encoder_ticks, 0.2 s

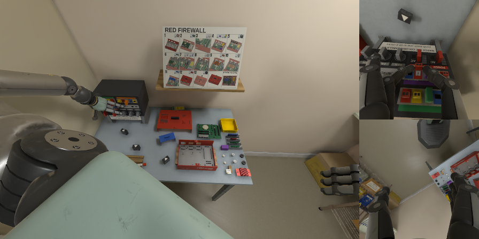R joints 152 53 -126 131 -81 37 70, 384 -270 1329, 0 0 -100, 0 100 0, 126, tips 0 -75 145, 23 74 147, 0 74 147, -23 74 147. L joints 40 108 -81 95 -25 0 25, 350 741 1063, 39 23 -89, -51 86 0, 17, tips 0 17 145, 23 -84 143, 0 -18 146, -23 -90 139. Torso joints 934. Base. Camera 117 45 1657, 53 36 -76, 56 -83 0
3777,2651,615,3542,1129,2464,2843,126,0,-75,145,23,74,147,0,74,147,-23,74,147,2504,3281,1129,3129,1762,2046,2335,17,0,17,145,23,-84,143,0,-18,146,-23,-90,139,934,0,0,2048

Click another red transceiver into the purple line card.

3777,2651,615,3543,1129,2464,2843,126,0,-75,145,23,74,147,0,74,147,-23,74,147,2504,3280,1129,3129,1763,2046,2335,26,0,22,145,23,-95,135,0,-21,146,-23,-95,135,934,0,0,2048
